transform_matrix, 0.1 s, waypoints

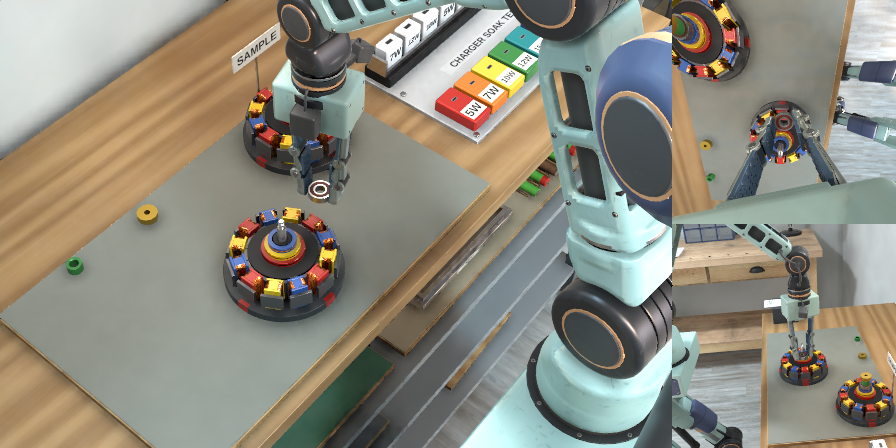R 455 -31 137, 0 0 -100, -95 -30 0, 30. Base. Camera -116 623 1106, 41 -49 -77, -77 -64 0
matrix: 0.299 -0.954 0.002 0.455 -0.954 -0.299 -0.001 -0.031 0.002 -0.001 -1.000 0.137; gripper: 0.030
base: 0.000 0.000 0.000

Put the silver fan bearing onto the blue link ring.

matrix: 0.303 -0.953 0.001 0.452 -0.953 -0.303 -0.001 0.019 0.002 -0.001 -1.000 0.154; gripper: 0.000
base: 0.000 0.001 0.001
